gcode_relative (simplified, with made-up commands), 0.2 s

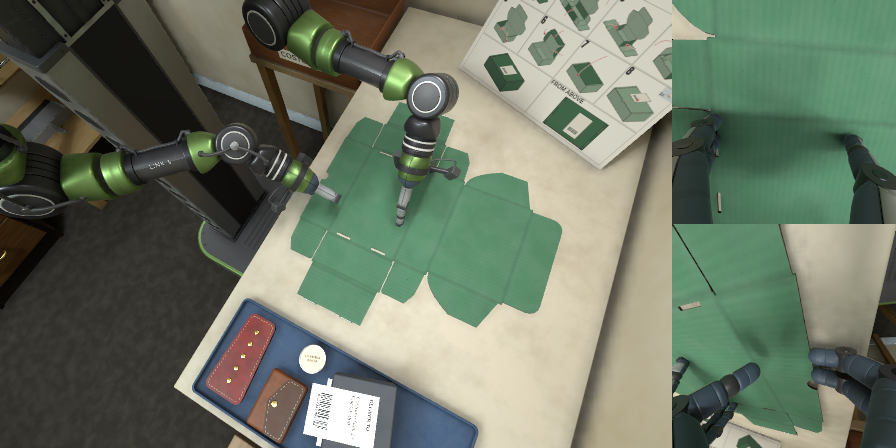R 385 6 12, 30 29 -91, -95 14 -27, 47, tips 0 -32 130, 12 31 130, -12 34 132. L 565 95 16, 11 1 -99, 2 -100 0, 126, tips 0 76 145, 12 -74 147, -12 -77 145. Base. Camera 628 -262 706, -25 28 -93, 87 48 -9

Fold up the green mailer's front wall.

T1 G91 G1 X1.4 Y3.4 Z3.9 A-0.8 B-3.5 C5.1 S32.2
T2 G91 G1 X0.0 Y0.0 Z0.0 A0.0 B0.0 C0.0 S118.6
T2 M100 (thumb) 0.0 -0.1 1.0
T2 M100 (middle) 0.0 1.1 1.0
